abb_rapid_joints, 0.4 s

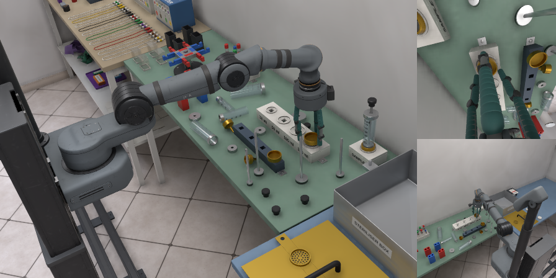R joints 1 12 78 25 -24 88 21, 743 -111 71, 5 2 -100, -86 -50 -5, 63. Torso joints 784. Base. Camera -36 -1131 1069, 30 74 -60, 88 -46 -13
MoveAbsJ [1.0,11.6,78.0,25.5,-24.0,87.9,21.0], vmax, fine, tool0;
g_MoveTo 62.8;
Set_torso [783.5];
Set_base [0.0,0.0,0.0];

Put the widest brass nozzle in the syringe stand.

g_MoveTo 48.4;
